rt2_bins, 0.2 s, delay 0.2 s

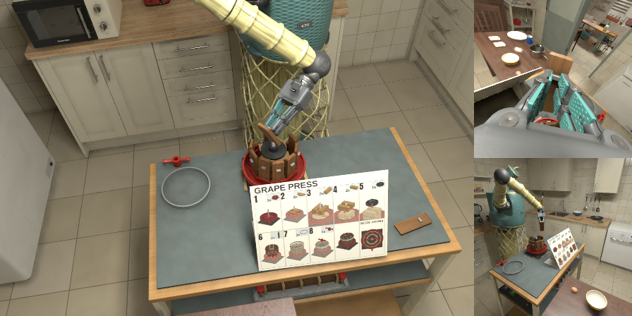R 681 -275 1242, 49 -75 -45, -84 -54 -1, 15. Base. Camera 1508 -527 2110, -64 10 -76, 24 97 -8

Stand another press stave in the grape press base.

0 104 156 121 118 120 135 239 128 128 128
